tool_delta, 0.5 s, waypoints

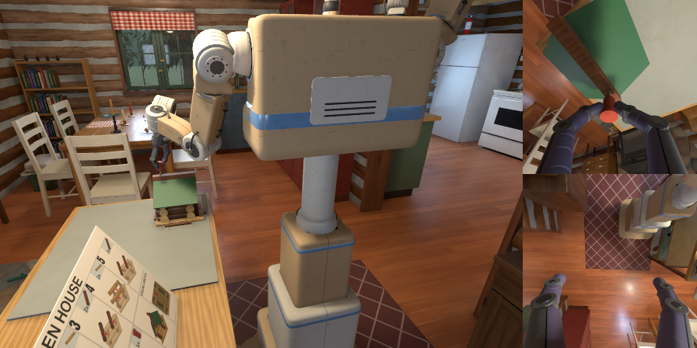R 467 76 1130, 0 100 0, -97 0 -24, 126, tips 0 -74 146, 0 74 147. L -397 408 1035, -24 97 8, -29 1 -96, 13, tips 0 14 145, 0 -16 146. Base. Camera 635, 0 40 92, 100 1 0

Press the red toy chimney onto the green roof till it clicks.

R500500500500500500500i500500500 L501499508500500500487t500479490i500532483 B499501500
